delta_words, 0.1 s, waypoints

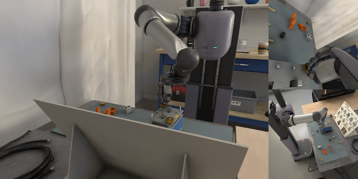R 115 271 683, -1 100 -1, -40 1 92, 3, tips 11 30 102, 18 44 101, 5 48 101, -8 35 52. Base. Camera 1146, 0 31 95, 100 0 0

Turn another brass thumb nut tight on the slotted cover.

R left 1 down 8 away 2 tipaway 1 cw 1 open 41t503480503i502527503m500520504r500499503 B500500500
